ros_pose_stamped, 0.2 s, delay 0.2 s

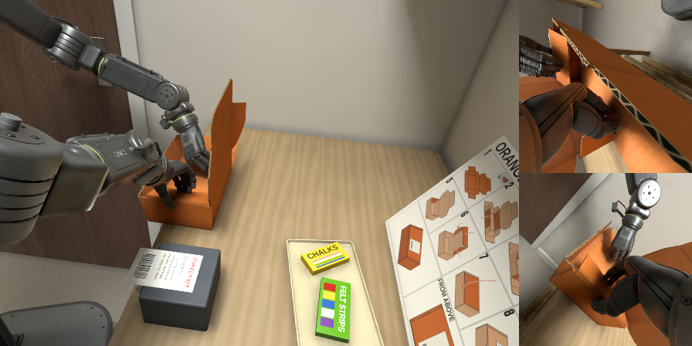R 472 -39 918, 27 -6 -96, 33 94 4, 39, tips 14 17 104, 16 71 105, 3 67 105, -11 60 103, -23 62 92. L 562 127 867, 66 -4 -75, 26 95 19, 3, tips 15 -26 104, 18 -41 104, 4 -42 103, -9 -39 100, -22 -43 92. Base. Camera 482 -645 1442, 21 77 -60, 97 -21 7
right_pose: {position: {x: 0.4724, y: -0.0392, z: 0.9175}, orientation: {x: 0.169, y: 0.976, z: -0.006, w: 0.138}}
right_gripper: {position: 0.0389}
right_thumb: {thumb_x: 0.0142, thumb_y: 0.0174, thumb_z: 0.1042}
right_index: {index_x: 0.0160, index_y: 0.0706, index_z: 0.1051}
right_middle: {middle_x: 0.0030, middle_y: 0.0673, middle_z: 0.1050}
right_ring: {ring_x: -0.0106, ring_y: 0.0601, ring_z: 0.1025}
right_little: {little_x: -0.0229, little_y: 0.0623, little_z: 0.0920}
left_pose: {position: {x: 0.5624, y: 0.1269, z: 0.8667}, orientation: {x: 0.157, y: 0.922, z: 0.041, w: 0.352}}
left_gripper: {position: 0.0028}
left_thumb: {thumb_x: 0.0147, thumb_y: -0.0260, thumb_z: 0.1043}
left_index: {index_x: 0.0179, index_y: -0.0409, index_z: 0.1038}
left_middle: {middle_x: 0.0036, middle_y: -0.0420, middle_z: 0.1029}
left_ring: {ring_x: -0.0093, ring_y: -0.0393, ring_z: 0.0997}
left_little: {little_x: -0.0224, little_y: -0.0427, little_z: 0.0919}
base: {forward: 0.0000, left: 0.0000, turn_left: 0.000}

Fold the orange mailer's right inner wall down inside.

right_pose: {position: {x: 0.4718, y: -0.0413, z: 0.9119}, orientation: {x: 0.168, y: 0.976, z: -0.016, w: 0.134}}
right_gripper: {position: 0.0243}
right_thumb: {thumb_x: 0.0142, thumb_y: 0.0338, thumb_z: 0.1005}
right_index: {index_x: 0.0170, index_y: 0.0557, index_z: 0.1042}
right_middle: {middle_x: 0.0031, middle_y: 0.0595, middle_z: 0.1043}
right_ring: {ring_x: -0.0106, ring_y: 0.0605, ring_z: 0.1026}
right_little: {little_x: -0.0230, little_y: 0.0626, little_z: 0.0920}
left_pose: {position: {x: 0.5621, y: 0.1261, z: 0.8638}, orientation: {x: 0.158, y: 0.923, z: 0.041, w: 0.349}}
left_gripper: {position: 0.0541}
left_thumb: {thumb_x: 0.0131, thumb_y: -0.0048, thumb_z: 0.1039}
left_index: {index_x: 0.0177, index_y: -0.0829, index_z: 0.1007}
left_middle: {middle_x: 0.0035, middle_y: -0.0701, middle_z: 0.1048}
left_ring: {ring_x: -0.0105, ring_y: -0.0671, ring_z: 0.1023}
left_little: {little_x: -0.0234, little_y: -0.0675, little_z: 0.0931}
